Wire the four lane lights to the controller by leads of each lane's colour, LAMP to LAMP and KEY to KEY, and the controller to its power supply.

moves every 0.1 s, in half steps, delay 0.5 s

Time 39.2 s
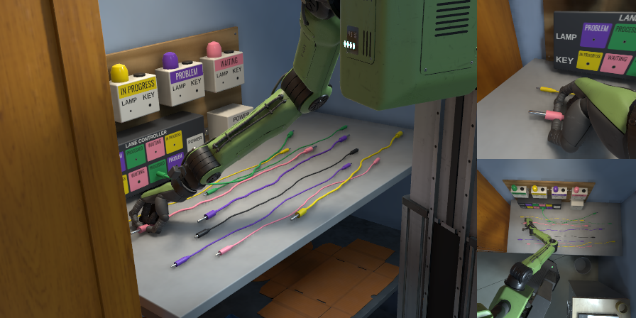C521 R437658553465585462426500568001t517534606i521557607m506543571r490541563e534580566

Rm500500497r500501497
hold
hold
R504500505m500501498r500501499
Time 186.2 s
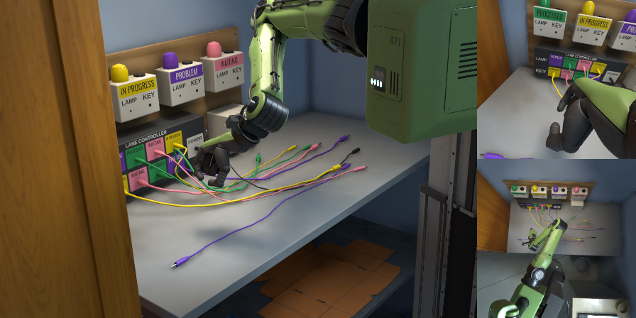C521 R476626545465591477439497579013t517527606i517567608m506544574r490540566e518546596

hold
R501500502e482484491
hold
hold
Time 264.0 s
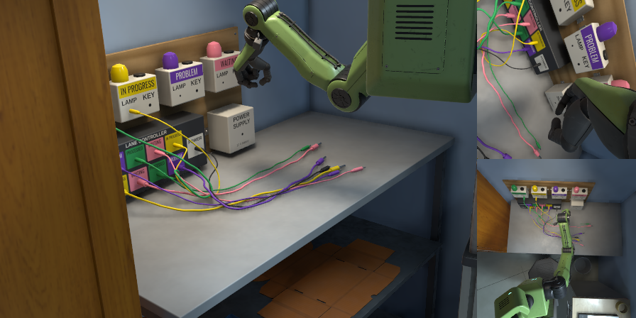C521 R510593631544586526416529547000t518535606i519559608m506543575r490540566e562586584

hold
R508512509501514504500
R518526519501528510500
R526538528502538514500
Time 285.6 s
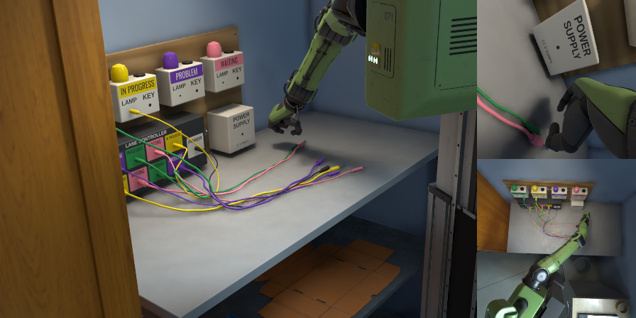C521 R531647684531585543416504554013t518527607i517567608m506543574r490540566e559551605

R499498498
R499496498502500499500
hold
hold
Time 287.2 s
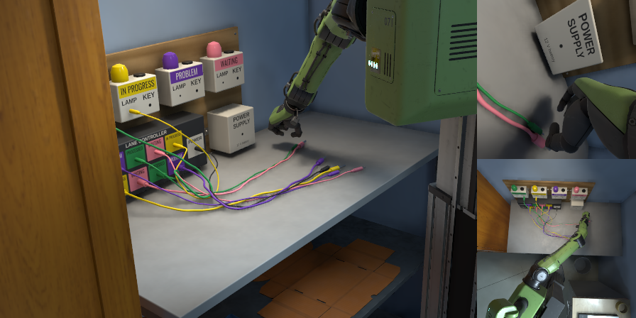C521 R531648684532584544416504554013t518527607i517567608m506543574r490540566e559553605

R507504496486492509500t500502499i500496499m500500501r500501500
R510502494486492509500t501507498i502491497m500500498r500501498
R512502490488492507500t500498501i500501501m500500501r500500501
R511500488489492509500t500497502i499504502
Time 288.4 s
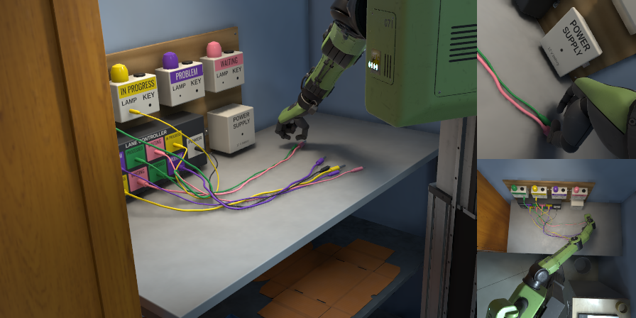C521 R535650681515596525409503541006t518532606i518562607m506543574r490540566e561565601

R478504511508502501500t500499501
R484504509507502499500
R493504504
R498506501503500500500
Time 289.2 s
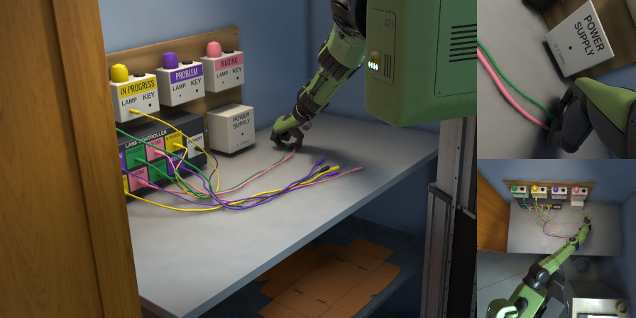C521 R531657682514592537409497542006t518532606i518563608m506543574r490540566e558571598

Rt501499501
hold
Rt501498501
hold
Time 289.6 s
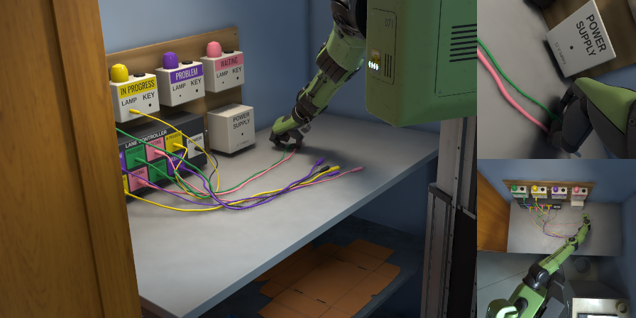C521 R530657682515591539410496543006t517531606i518563608m506543574r490540566e557572597

R501504502500500500500
R495502504503498497500t502498501
R492498506505496496500
R491498508506496495500
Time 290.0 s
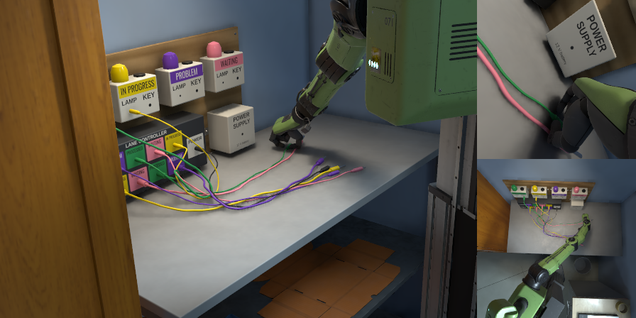C521 R530657682515591539410496543006t517531607i518563608m506543574r490540566e557572597

R492498506506496495500t501500500
R496500501
R500502500
R502504499t499501499
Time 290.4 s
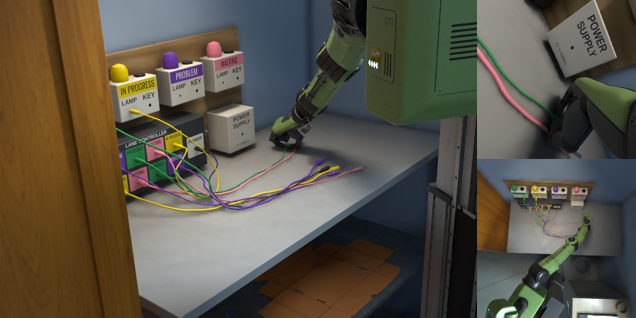C521 R530657682516590540409497542007t517530607i518563608m506543574r490540566e557572597

R502506499
R502506499502500499500t499501499
hold
Rt500501500
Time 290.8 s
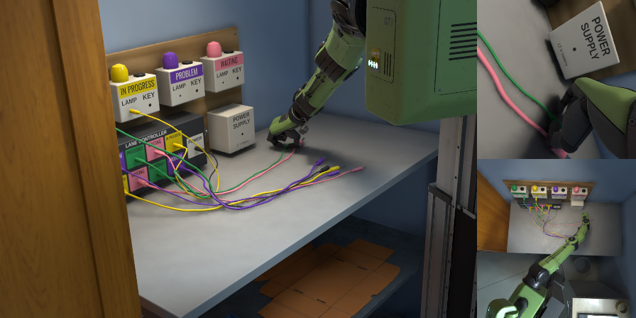C521 R529657683517588544408498540008t519529607i518563608m506543574r490540566e557571597

hold
hold
hold
R500504500501500502500t500504500i500496500
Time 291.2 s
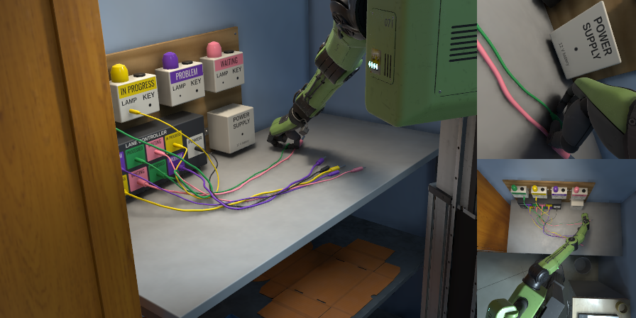C521 R529658683518588544408498540007t517530606i518563608m506543574r490540566e557572597

R500508500t500505500
R500508500501500502500i501495500
Rt501503500i500496500
Ri500496501
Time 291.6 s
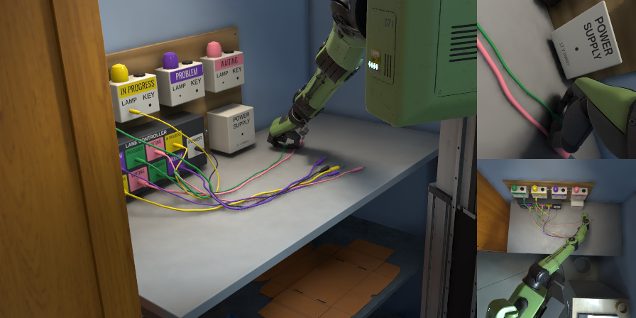C521 R529658683518588544408499540007t517531606i518563608m506543574r490540566e557572597

Rt501497500i500498501
Rt501501499i500498500m500500499r500500499
Rt502505498i501495498m500500497r500500497
Rt502508497i501493497
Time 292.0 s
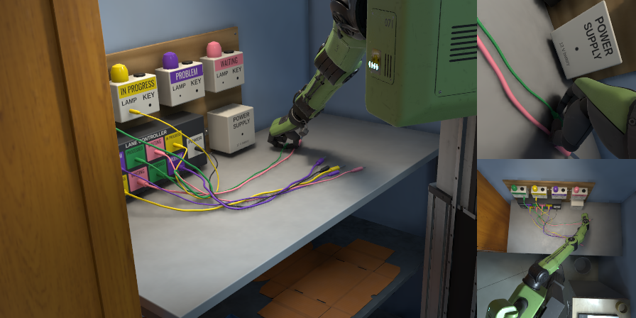C521 R529658683518588545408498540002t516534606i518559607m506543574r490540566e556573597

R503506497t502507497m500500497r500500497
R503500500t502507497m500500497r500500497
R503494500497500500500m500500497
R500490500496500498500t502508496m500500497r500500497
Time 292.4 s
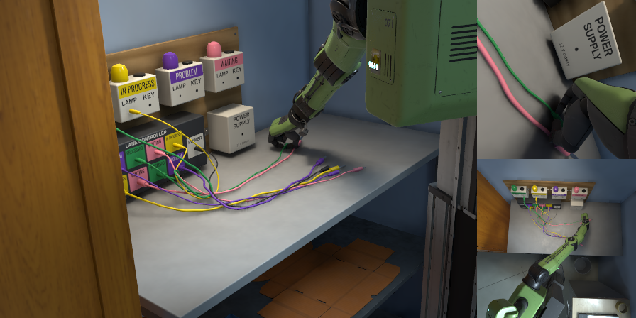C521 R529658683517588545408498540001t516534606i518557607m506543574r490540566e556573597

R500488500t501506497i501495497m500500497r500500497
R500484500499500498500t501504498i501497498m500500497
R498480501497500497500m500500497r500501498
R498472504495500497500m500501498
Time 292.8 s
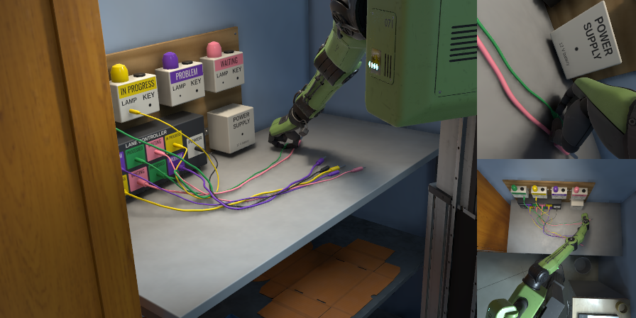C521 R529658683517588545408498540000t517535606i519557607m506543570r490540562e556573597

R500464506493502495500r500502499
R500460503494502492500
R494462492489500491500
R473470471478488495500
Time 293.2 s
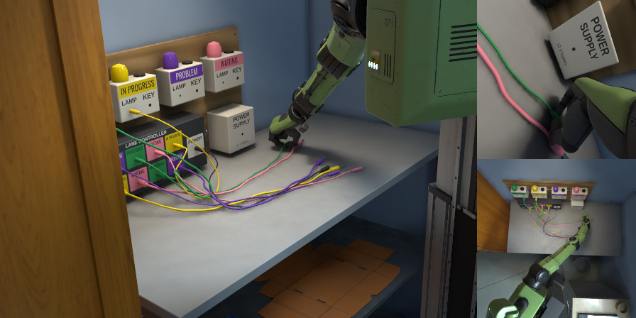C521 R529656683518589543408500540000t517535606i519556608m507543567r490540559e558569599

R449476449466474503500
R442474434458466506500
R443466425455464506500i500496498
R447458419453462506500t500505498i500495498
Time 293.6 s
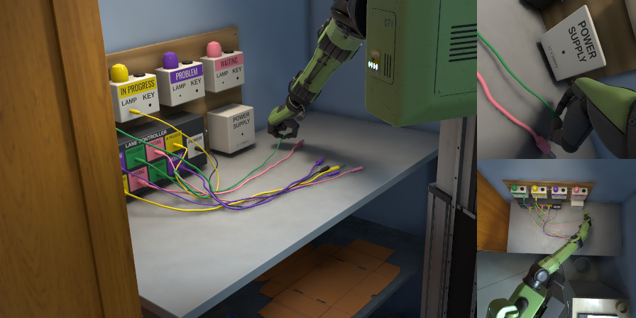C521 R529650684522589539409504541001t517535606i519557607m507544565r490542558e559559603

R450454412455460506500m500500499r500500499
R444452406458458509500t501507497i501494497
R436452399458456512500i501493496m500501498
R431450396460452515500t502508496i502492496r500501499
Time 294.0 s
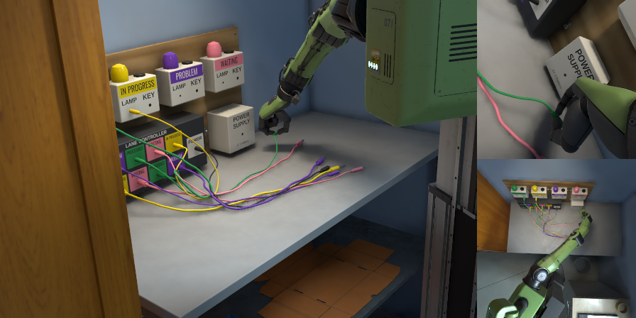C521 R520643674518596521404513524001t517535606i519557607m507544565r490542557e554551605

R428446393463452518500t501508496
R427444391467454520500
R429444390470454517500
R429444390474456516500
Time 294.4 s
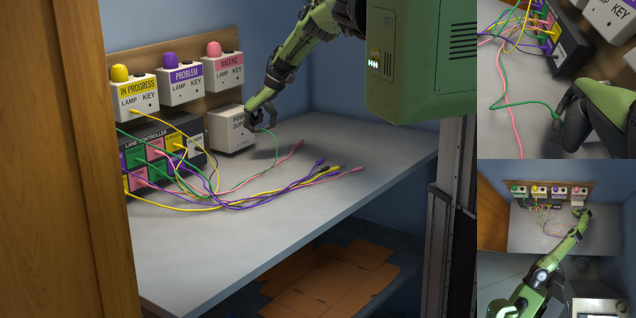C521 R510636658512599498401512495001t517535606i518556608m507544564r490543557e548548606

R429444390478458514500
R429446390482460513500
R429444390486462514500
R429444390490466513500
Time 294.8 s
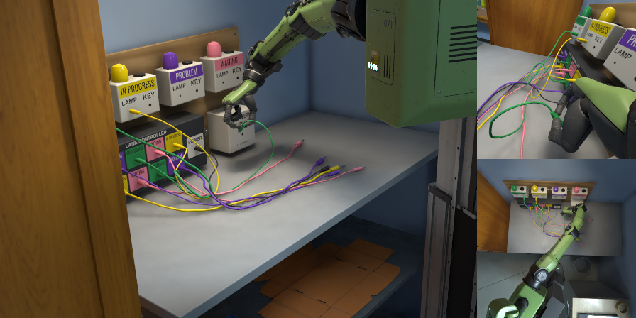C521 R493624633506595471410493457001t517535606i520556608m507545563r490543556e541546605

R432444390493470514500
R432444390499472514500
R434444391503476516500
R435446395509480516500
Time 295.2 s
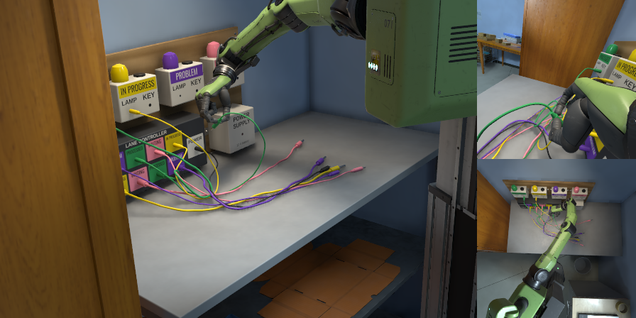C521 R480613612508591459426478436001t517535606i520556608m507545563r490543556e532540604

R441450401513484518500
R448454410514488517500
R457458421513490515500
R469464435512492514500
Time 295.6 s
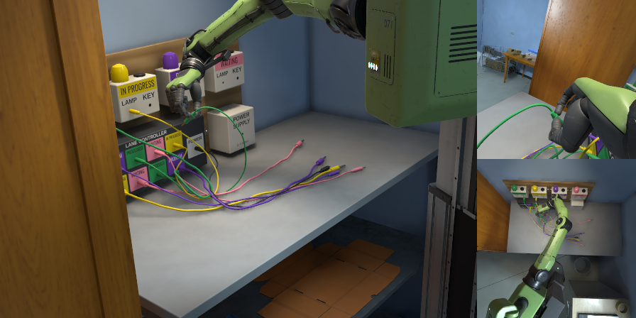C521 R464600586511589456450467420001t517535606i520556608m507545563r490543556e523531601

R479474450509494511500
R490486472t502507497i500493496
R497494490t502505498i500496497
Rt502504499m500500501r500499501
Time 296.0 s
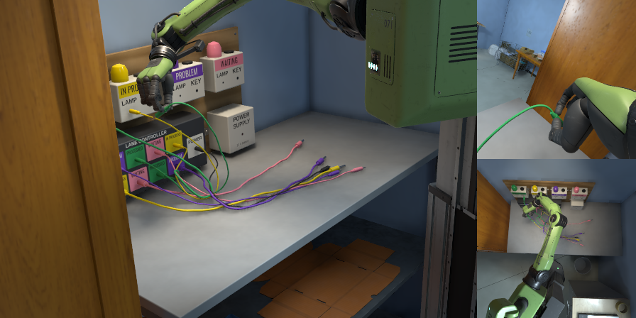C521 R451590565506593465465469412001t517535606i520556608m507545563r490543556e515518596

Rt501504498i500496498m500499502
hold
R500500500501500502500r500500501
hold
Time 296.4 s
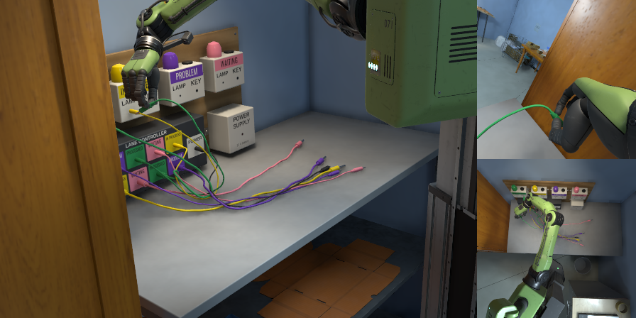C521 R446584554501596471472473408001t517535606i520556608m507545563r490543556e512511592

hold
R497500500501502502500
R476496499506508510500
R452490499514516520500
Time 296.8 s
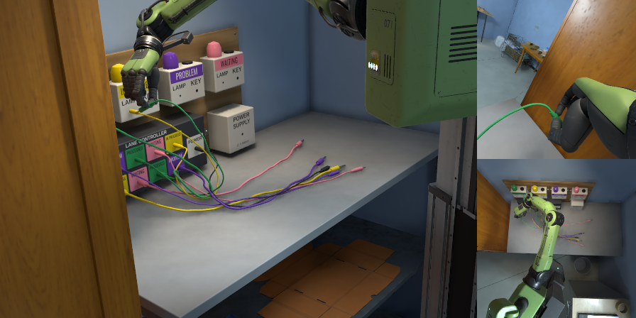C521 R446584554501596471471472408001t518535607i519556608m507544564r490543557e513511592

R435488500519522526500
R428486501522524529500
R430488501520524530500t500505497i501495497
R434486503520524530500t500506497m500501499r500500499
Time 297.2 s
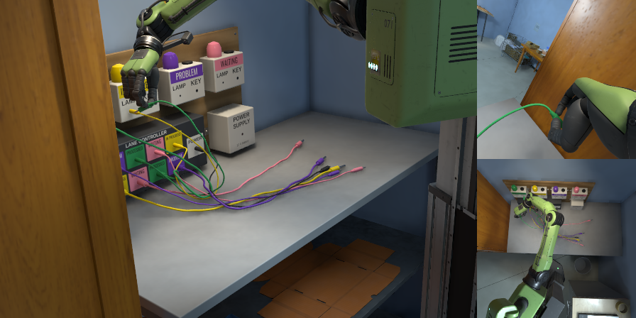C521 R446584554500596471471473408001t518535607i519556608m507544564r490543557e512511592

R446488504520524527500t500507497i501494496
R457490502519520523500i502493496
R469492500515516518500t501509496i502492495m500500499
R477492501512514514500t501506497i501494497r500501499
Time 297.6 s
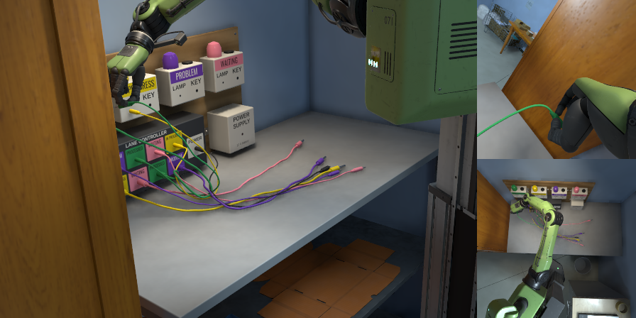C521 R435582555483597482464477409001t518535607i519556608m507544564r490543557e512507590

R487494500506508508500t501504499i500496498
Rt501504498m500500501r500500501
hold
Rm500499502
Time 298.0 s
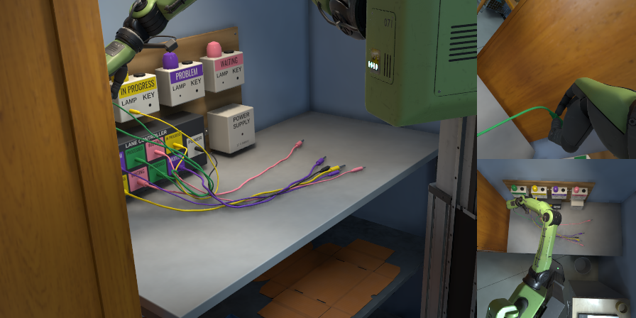C521 R420579556461592503452483414001t517535607i519556608m507545564r490543557e511503588

hold
R502500499
R500510500e501510502
R500524500e501526502
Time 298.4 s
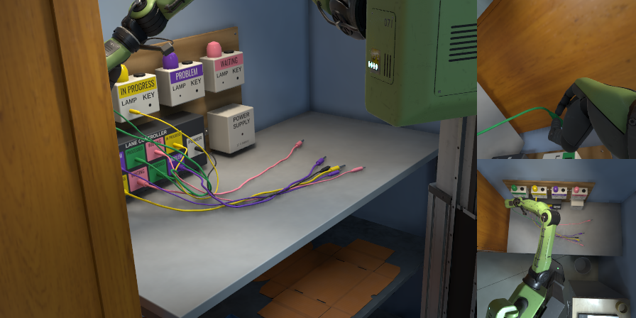C521 R417578557456589511448484416001t518535607i519556608m507545563r490543556e510502587

R500540500e501540502
R500552500e500546500
R500558500e498548501
R499554498e500548500
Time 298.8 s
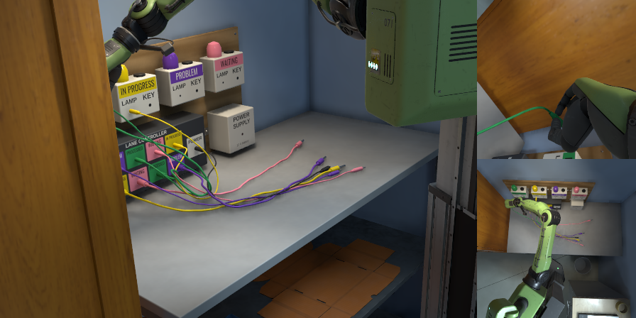C521 R417578556456589511448484416000t518535607i519556608m507544565r490543557e510502587

R499546498e500546500
R497536497e502542499
R497522500e503530500
hold
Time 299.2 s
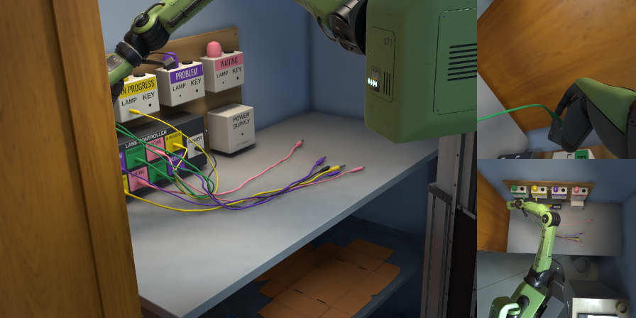C521 R417588557456589511448484416000t518535607i519556608m507544565r490543557e510509587

hold
hold
hold
hold
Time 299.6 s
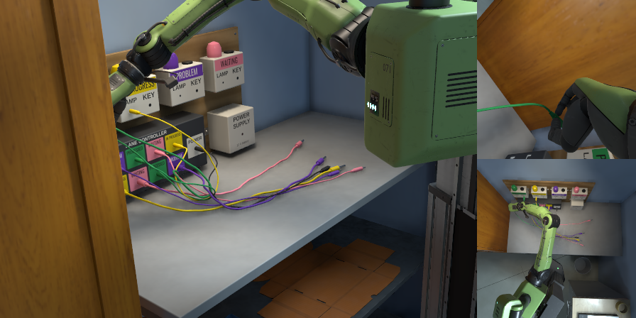C521 R417597556456589511448484416000t518535607i519556608m507544565r490543557e510519587

R486508517507506496500
R470516533516514494500
R460518539520516493500
R457518536520514493500t500504498i501496497r500499501
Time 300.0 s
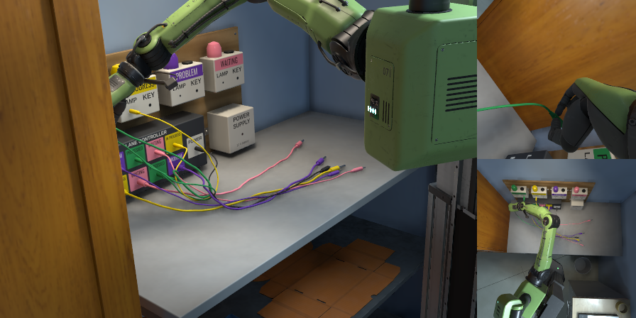C521 R417597557456589511448484416000t518535607i519556608m507544565r490543557e510521587

R462516532517512496500
R469514526514510498500
R482508515
R494502505503502500500i500496498
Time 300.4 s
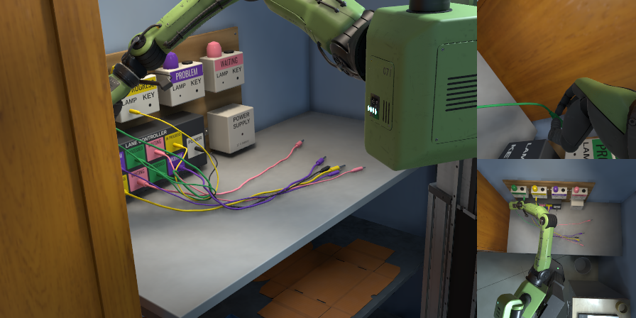C521 R414599561458589518444490418000t518535607i519556608m507544565r490543557e507519584

hold
hold
hold
hold
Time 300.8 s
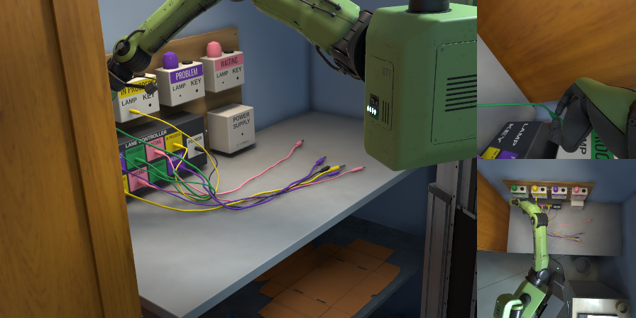C521 R406602569464587534436503423000t518535607i519556608m507544565r490542558e498518575

R495502507504500499500
R490504513507502496500
R487504513506502495500
R488504510506500495500
R489504509
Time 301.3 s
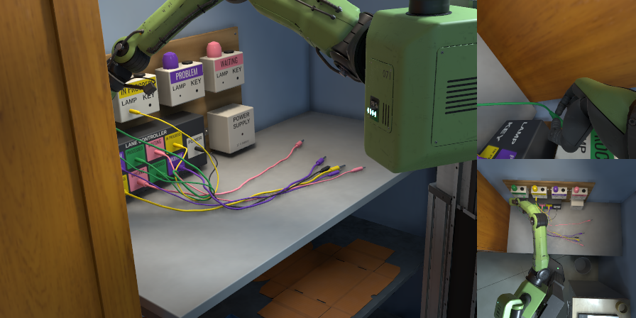C521 R406602569464587534436503423000t518535607i519556608m507544565r490542558e497519574

R494500508502500499500
R497500505502500499500
R495498504
R497500503503502497500
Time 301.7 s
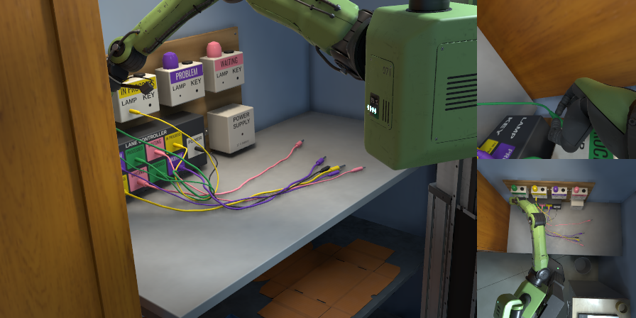C521 R404603571465586537435506424000t518535607i519556608m507544565r490542558e495519572

hold
hold
R498500501
R498496501
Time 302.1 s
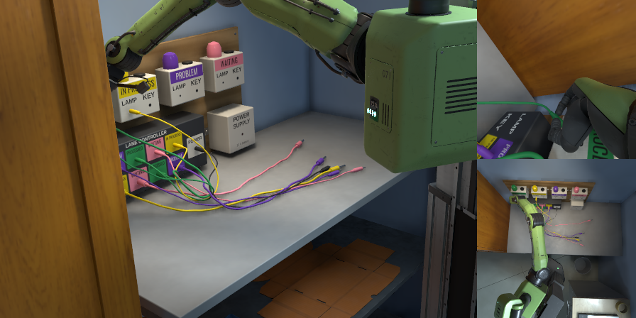C521 R402603573467586538436509424000t518535607i519556608m507544565r490542558e493520570

R499492498498498501500
R499488498497500503500
R498488501497500503500t499504498
R498490501
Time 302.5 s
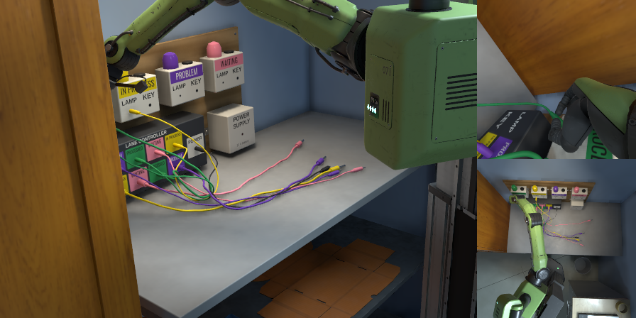C521 R402603573468586540435511425000t518535607i519556608m507544565r490542558e492520569

hold
hold
hold
hold
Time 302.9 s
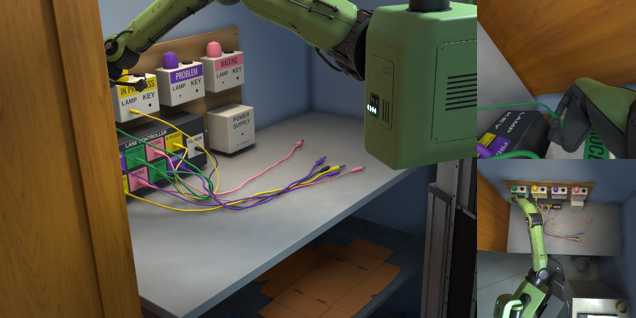C521 R402602573468586539435510425000t518535607i519556608m507544565r490542558e493519569

Ri501495497m500500501
Rt500509496i502491495
R498500501t501512494i503489493m500501500r500500499
R495500504502500499500m500501498r500501499
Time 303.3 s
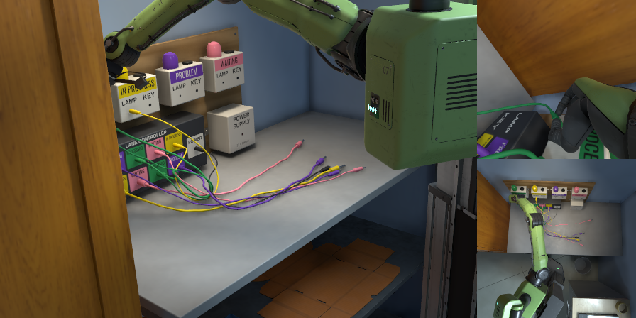C521 R402601573467586539435509424000t517535607i519556608m507544565r490542558e493519570

R493500504i502488493r500501498
R491500505502500499500t501515492i503486491
Rt501518490i503484490m500500499
Rt501520488i502483488
Rt502522485i503482486
Rt503525483i505480484
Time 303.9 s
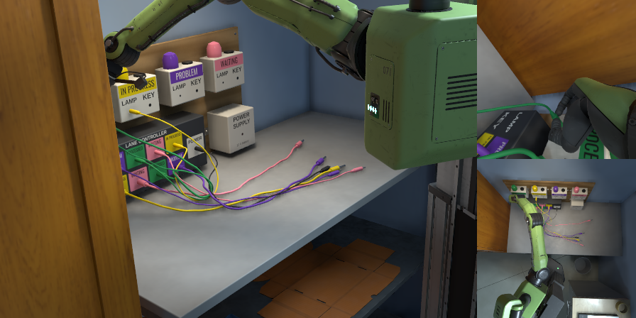C521 R401601573467586539435510425001t517535607i519556608m507545565r490542557e493519569

Rt503526482
R495500504500500503500
R494500505501500504500t503526481i505480484
R494498505502502506500
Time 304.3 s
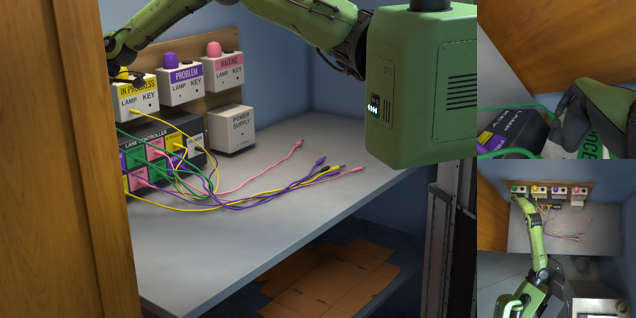C521 R401601574468586540435511425000t517534607i519555607m507545563r490543556e492520568

R491498505501502507500
R493498504501502507500t503526480i504481486
R496502501501502504500t504519487i504483489
R498500501501502504500
